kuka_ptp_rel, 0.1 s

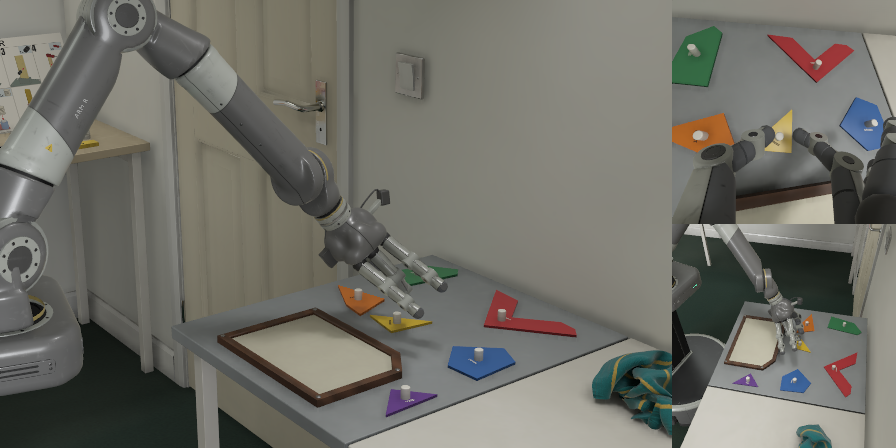R joints -27 32 -23 111 54 6 36, 729 58 75, 60 -3 -80, 11 -99 12, 23, tips 0 -25 175, 30 124 157, 0 22 178, -30 124 158. Torso joints 651. Camera -61 -1603 812, 36 88 -32, 93 -38 0

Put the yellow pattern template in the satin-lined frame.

PTP_REL {A1 0.04, A2 0.10, A3 0.03, A4 -0.11, A5 0.00, A6 0.02, A7 0.01}
GRIP(21.4)
SET_middle({middle_x 0.0, middle_y -1.5, middle_z 0.0})
